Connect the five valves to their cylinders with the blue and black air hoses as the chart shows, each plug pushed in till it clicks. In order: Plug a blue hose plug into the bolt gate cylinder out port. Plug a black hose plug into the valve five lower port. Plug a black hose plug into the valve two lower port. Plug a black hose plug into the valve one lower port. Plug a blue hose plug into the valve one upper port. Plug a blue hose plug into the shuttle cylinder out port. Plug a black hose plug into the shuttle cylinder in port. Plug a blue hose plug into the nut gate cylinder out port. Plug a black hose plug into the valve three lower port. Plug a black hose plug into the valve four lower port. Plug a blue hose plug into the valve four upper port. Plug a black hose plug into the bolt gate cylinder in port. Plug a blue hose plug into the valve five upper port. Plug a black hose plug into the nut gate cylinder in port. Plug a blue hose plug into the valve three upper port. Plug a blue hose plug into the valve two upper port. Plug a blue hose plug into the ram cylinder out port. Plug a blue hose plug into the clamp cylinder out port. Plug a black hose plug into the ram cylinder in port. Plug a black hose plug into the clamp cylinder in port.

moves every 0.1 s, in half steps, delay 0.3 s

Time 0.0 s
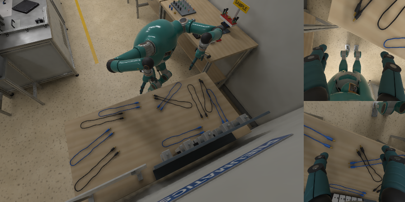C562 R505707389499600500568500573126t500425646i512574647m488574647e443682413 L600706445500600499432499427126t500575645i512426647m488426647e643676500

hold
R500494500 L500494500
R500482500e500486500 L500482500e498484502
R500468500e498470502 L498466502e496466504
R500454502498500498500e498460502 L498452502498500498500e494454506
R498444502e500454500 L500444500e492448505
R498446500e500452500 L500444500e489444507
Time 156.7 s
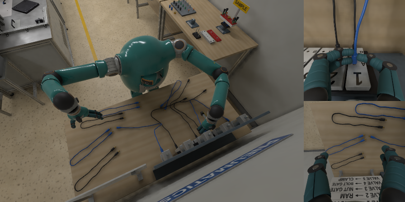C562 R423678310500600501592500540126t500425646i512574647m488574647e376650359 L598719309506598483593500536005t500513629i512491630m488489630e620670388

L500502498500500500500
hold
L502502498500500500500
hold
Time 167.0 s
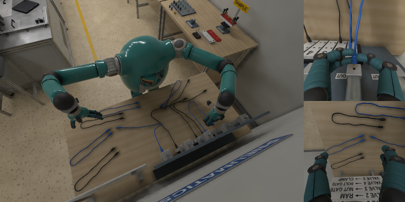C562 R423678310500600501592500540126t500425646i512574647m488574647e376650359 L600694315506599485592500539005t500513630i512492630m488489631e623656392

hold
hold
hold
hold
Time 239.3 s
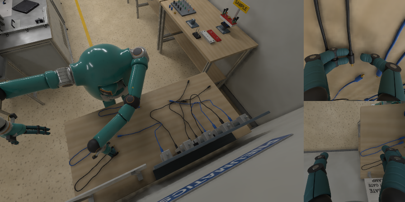C562 R357678288500600501592500540126t500425646i512574647m488574647e310650337 L442740285509599510428500569022t500521630i512481631m488481631e482672337

Lt500497500i500505500m500505500
Lt500496500i500505500m500505500
Lt500500499i500501500m500501499
Lt500494496i500505497m500506497
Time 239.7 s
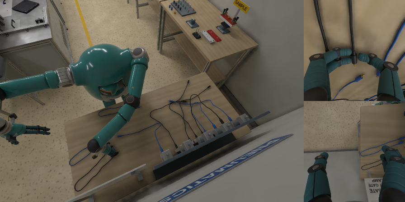C562 R357678288500600501592500540126t500425646i512574647m488574647e310650337 L442740285509599510428500569012t500516630i512487630m488487631e482672337

Lt500488492i500510494m500510494
Lt500485491i500512493m500512493
hold
Rt500501500i500499500m500499500
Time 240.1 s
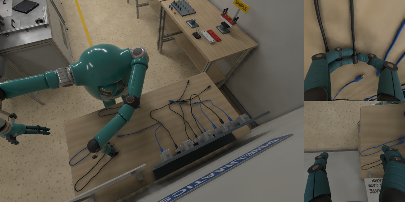C562 R357678288500600501592500540126t500425646i512574647m488574647e310650337 L442740285509599510428500569007t500514629i512490630m488490630e482672337

R506510498t500510500i500490500m500490500 L500488500m500512493
R516526497t500512500i500488500m500488500 L500470500t500486491i500511494
R526540496t500511499i500489499m500489499 L500450500
R535550492t500508499i500490499m500490499 L500434498500502500500
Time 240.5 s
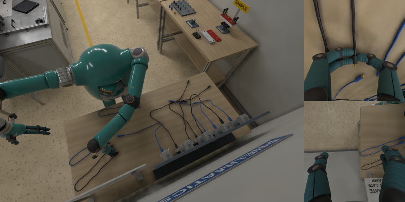C562 R357678289500600501592500540126t500425646i512573647m488573647e310650337 L442740285509599510428500569006t500513629i512491630m488490630e482672337

R537554492498500500500t500506500i500489500m500489500 L498436498500514500500
R535556492t500505500i500488500m500488500 L498450498502530500500
R530550494t500506500i500488500m500488500 L498456498502546500500
R528542496t500507500i500488500m500488500 L498450498500558500500
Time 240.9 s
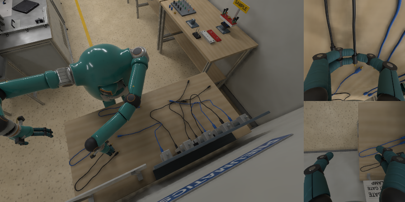C562 R363687287499600501592500540099t500440645i512557646m488557646e311649336 L442729284509599509429500570006t500513629i512491630m488490630e484665337

R518526497t500508500i500488500m500488500 L498440498500564498500
Rt500509500i500489500m500489500 L498436498500566496500e496454504
Rt500509500i500495500m500495500 L494428496500568494500
R500500500t500509500i500496500m500496500 L494422496501568492500
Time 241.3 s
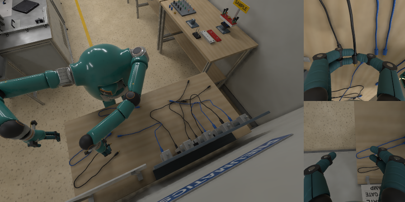C562 R369697286499600500592501540077t500448646i512542647m488542647e313646334 L441718284512599506459500591005t500513629i512491630m488490630e484659337

Rt500509500 L496420496501566488500
Rt500503500i500496500m500496500 L496416494499564484500
Rt500501500i500499500m500499500 L496414496495564480500
Rt500503500i500498500m500498500 L496414498491564479500
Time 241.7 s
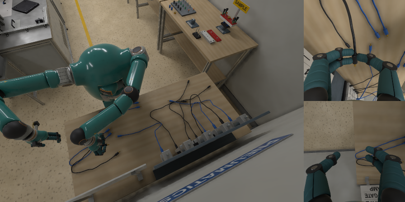C562 R369698286500600500592500540060t500457646i512535647m488535647e313645334 L440705283518598500501500600005t500513629i512491630m488490630e482651338

Rt500513498i500492499m500492499 L496412498489564481500e513438517
Rt500504500i500501500m500501500 L498414498487564483500
L498414498485564483500
L498412500481562485500
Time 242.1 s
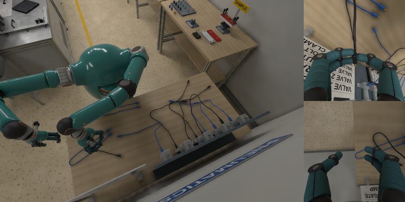C562 R369698286500600500592500540053t500462646i512532647m488532647e313645334 L440686282528595485547500588005t500513629i512491630m488490630e479640340

Ri500502500m500502500 L500416500475560484500
L500422502469556484500
L500424502461550483500e562454528
L502422504453544487500
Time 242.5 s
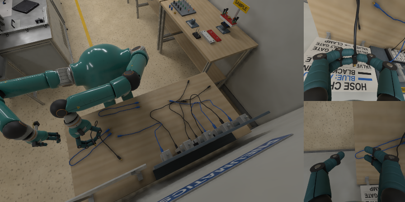C562 R370698286500600500592500540049t500467646i512532647m488532647e313646334 L439667281527588461583500556005t500513629i512491630m488490630e486628344

L502422504447536488500
L502420502440530492500
L502420502438522494500
L502416502436514496500
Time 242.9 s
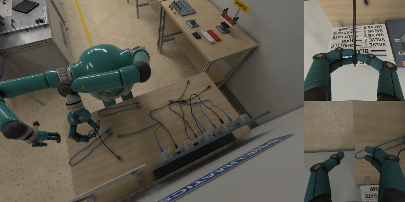C562 R370698286500600500592500540050t500466646i512533647m488533647e313646334 L439647281514566426598500518005t500513629i512491630m488490630e503617351

L500414502434508498500
L500412500434504498500
L500406500434502498500e495486510
L498398500434500500500e491486507
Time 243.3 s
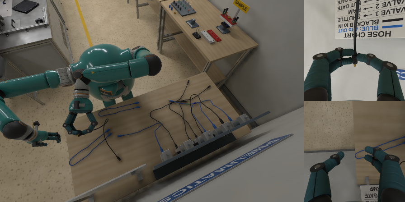C562 R370698286500600500592500540050t500466646i512533647m488533647e313646334 L439631280504530405600500504005t500513629i512491630m488490630e510614355

L498396500446500498500e492490505
L500402498462500500500e493486510
L502410498476500500500e495482514
L500418502486500499500e495478518
